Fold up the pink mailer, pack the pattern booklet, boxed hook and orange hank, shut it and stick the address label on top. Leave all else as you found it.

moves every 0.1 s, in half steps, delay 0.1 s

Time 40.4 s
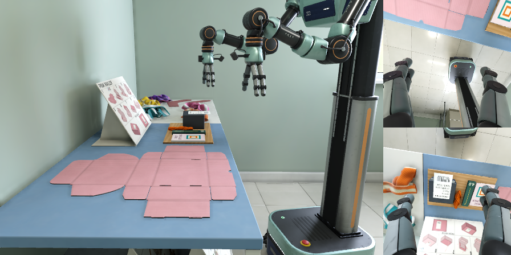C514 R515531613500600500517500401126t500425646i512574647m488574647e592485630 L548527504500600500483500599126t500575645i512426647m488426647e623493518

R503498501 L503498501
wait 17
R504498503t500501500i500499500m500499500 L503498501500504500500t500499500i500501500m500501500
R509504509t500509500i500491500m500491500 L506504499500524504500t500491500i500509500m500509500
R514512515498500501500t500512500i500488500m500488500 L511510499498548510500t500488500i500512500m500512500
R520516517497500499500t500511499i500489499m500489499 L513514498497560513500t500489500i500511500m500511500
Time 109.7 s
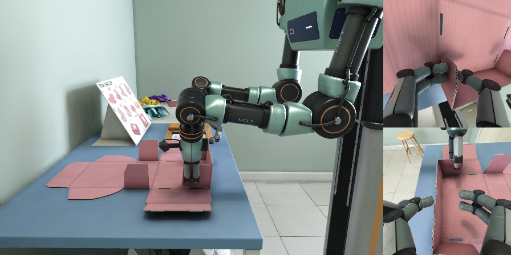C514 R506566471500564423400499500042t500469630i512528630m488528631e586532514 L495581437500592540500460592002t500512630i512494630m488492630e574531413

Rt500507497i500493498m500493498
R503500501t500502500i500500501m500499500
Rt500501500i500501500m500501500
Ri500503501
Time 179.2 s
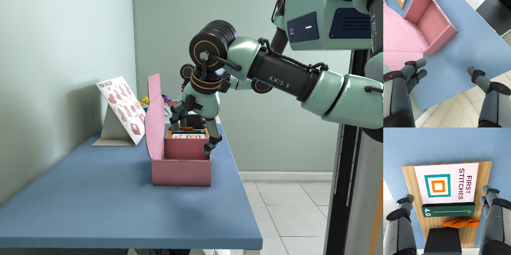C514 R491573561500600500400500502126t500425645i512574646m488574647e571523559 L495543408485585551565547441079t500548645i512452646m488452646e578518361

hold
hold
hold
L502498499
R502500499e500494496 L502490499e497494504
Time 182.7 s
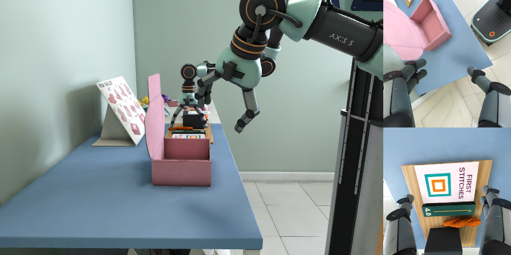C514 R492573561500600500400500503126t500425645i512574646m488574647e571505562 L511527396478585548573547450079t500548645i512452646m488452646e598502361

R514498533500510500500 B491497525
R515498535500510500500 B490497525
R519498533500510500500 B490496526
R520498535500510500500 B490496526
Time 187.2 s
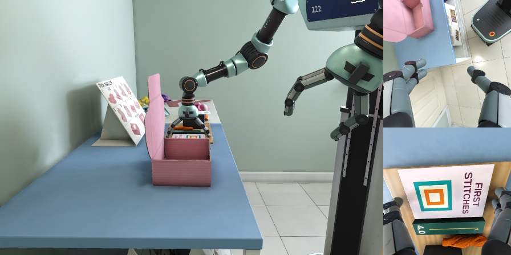C514 R491587560500600500400500502126t500411636i512590636m488590636e563497572 L552527380464585539584547474079t500548645i512452646m488452646e647502373

Rt500508506
Rt500509506i500489507m500488507
R503498501t500510505i500489505m500488505
Rt500498499i500496502m500500501
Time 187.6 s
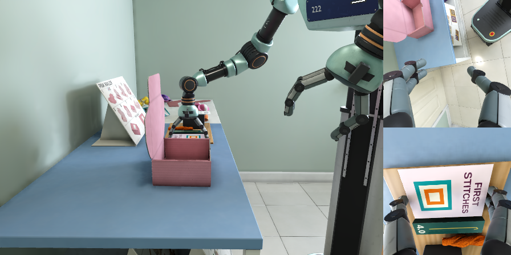C514 R491587560500600500400500502126t500417641i512581642m488581642e563497572 L552527380464585539584547474079t500548645i512452646m488452646e647502373

Rt500503501i500498501m500498501
Rt500509504i500495502m500494503
Rt500514506i500492504m500490504
Ri500491504m500490504
Rt500514506i500489505m500488505
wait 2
R503486501i500489504
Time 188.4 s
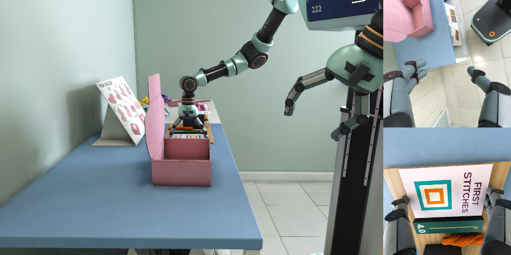C514 R491586560500600500400500502126t500419642i512580644m488580644e563497572 L552527380464585539584547474079t500548645i512452646m488452646e647502373

R504470498500498500500
R503460492500492500500
R502458486500484500500
R504464476500474500500
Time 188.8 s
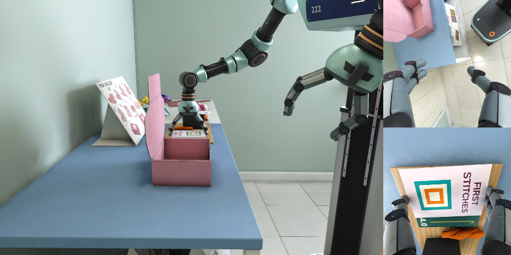C514 R491580559500600500400500496126t500419642i512579644m488579644e564494576 L552527380464585539584547474079t500548645i512452646m488452646e647502373

R503472470500468500500
R502478463500464500500
R501478462500462500500
R502478463500462500500
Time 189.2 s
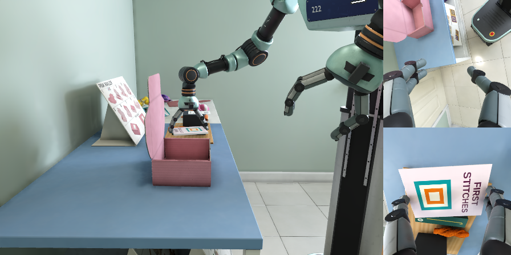C514 R491576553500600500403500475126t500419642i512579644m488579644e564494576 L552527380464585539584547474079t500548645i512452646m488452646e647502373

R503480465500464500500
R504480462499462498500
R502480463499462498500
R502478463500462500500
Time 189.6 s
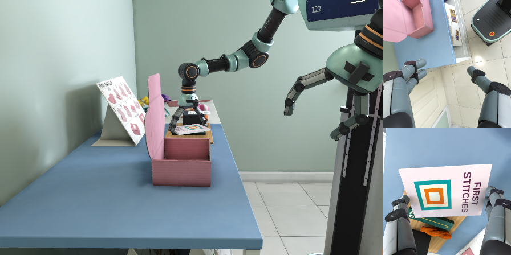C514 R492571545500600500415500448126t500419642i512579644m488579644e564497573 L552527380464585539584547474079t500548645i512452646m488452646e647502373

R502478463500464500500t500515506i500491504m500490504
R503480465500464500500
R503480465498462501500
R503480465500462500500
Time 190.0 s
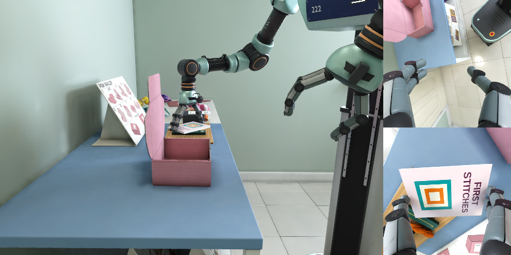C514 R492568538500600500429500429126t500419642i512580644m488579644e564499570 L552527380464585539584547474079t500548645i512452646m488452646e647502373

R503480461500462500500
R502484450500464500500
R503486438500464500500
R501490421500462500500
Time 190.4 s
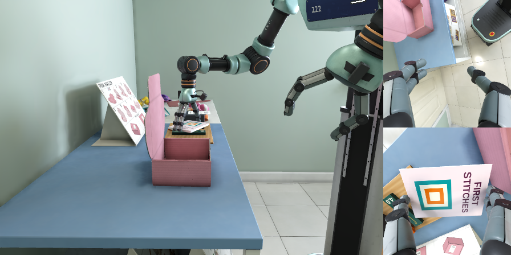C514 R492565529500600500451500413126t500419642i512580644m488580644e564502565 L552527380464585539584547474079t500548645i512452646m488452646e647502373

R501494412500464500500
R502496405500464500500
R503496403500464500500
R501496399500470500500
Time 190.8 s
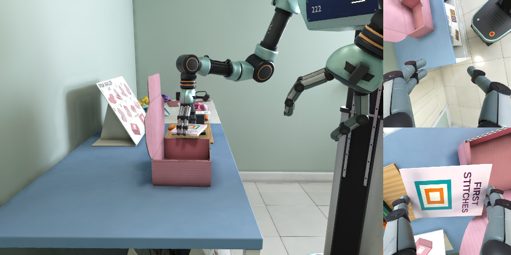C514 R492564508500600500478500402126t500419642i512580644m488580644e564511542 L552527380464585539584547474079t500548645i512452646m488452646e647502373

R500498395500476500500
R498500392500484500500
R499502389501490502500
R498500387499492503500
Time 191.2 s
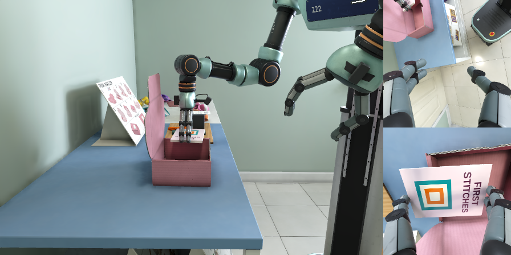C514 R491564486500600500491500400126t500419642i512580644m488580644e563513519 L552527380464585539584547474079t500548645i512452646m488452646e647502373

R500500395498492501500
R500498433
hold
R501498502
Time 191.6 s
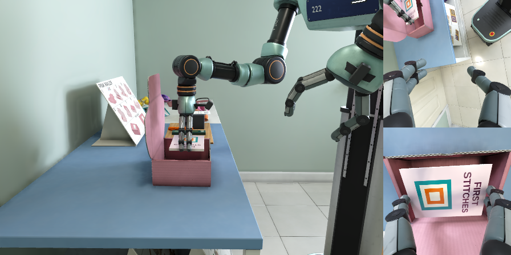C514 R491565471500600500495500400126t500419642i512580644m488580644e562511507 L552528379464585540584547475079t500548645i512452646m488452646e647502373

hold
hold
hold
R501528502
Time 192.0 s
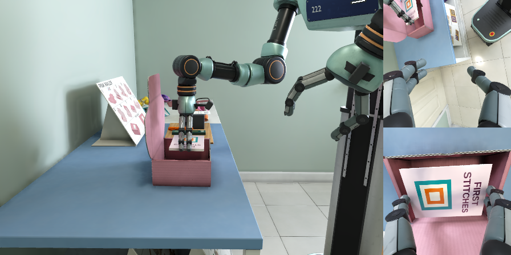C514 R491565472500600500495500400126t500419642i512580644m488580644e563511506 L552527380464585539584547474079t500548645i512452646m488452646e647502373

R501558502
R501576502
R501570502
R501560502
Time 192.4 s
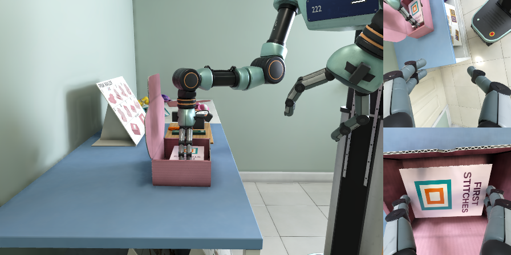C514 R491578471500600500495500400126t500419642i512580644m488580644e561510507 L552527380464585539584547475079t500548645i512452646m488452646e647502373

R502550504
R501536502
R503526501
R503512501
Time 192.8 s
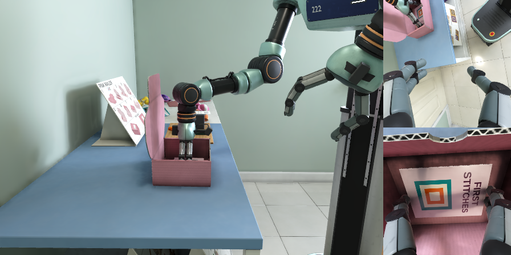C514 R491586472500600500495500400126t500419642i512580644m488580644e560510507 L552527380464585539584547475079t500548645i512452646m488452646e647502373

hold
R501498502
hold
Rt500511504i500493502m500492503
Rt500504502i500498501m500497501
Rt500499500i500501500m500501500
Rt500498499i500502499m500502499
Rt500497498i500503498m500503498
